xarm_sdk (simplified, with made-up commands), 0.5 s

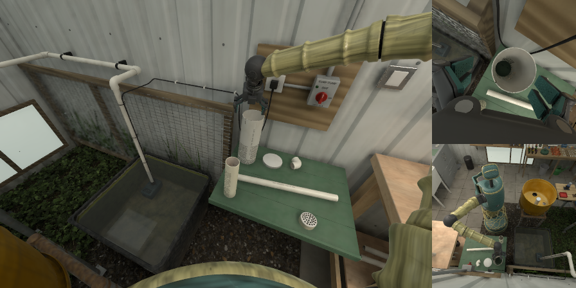R 827 -280 1074, 34 -11 -93, -31 -95 0, 112. Base. Head -9 41. Camera 134 -15 1494, 74 -11 -66, -15 -99 0
arm.set_servo_cartesian([826.6, -279.9, 1073.8, -179.7, -20.8, -18.2])
arm.set_gripper_position(847)
base.move(0.0, 0.0, 0.0)
head.move(-8.6, 41.3)

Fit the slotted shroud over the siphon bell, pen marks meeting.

arm.set_servo_cartesian([832.0, -300.6, 1068.6, -180.0, -16.9, -16.5])
arm.set_gripper_position(850)
head.move(-8.5, 41.3)
